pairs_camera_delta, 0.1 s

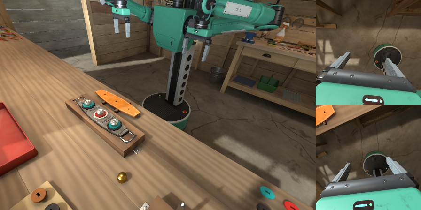R -206 -416 822, -9 79 60, -66 -50 56, 110. L 177 -249 707, -9 79 60, -66 -49 56, 110. Base. Camera 430, 8 -79 -60

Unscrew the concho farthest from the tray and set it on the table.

R: position x=-1 y=+3 z=-1 rotation rx=+0.1 ry=+0.0 rz=+0.0 | L: position x=-1 y=+3 z=-1 rotation rx=+0.1 ry=+0.0 rz=+0.0 | base forward=+24 left=+6 turn_left=+2.1
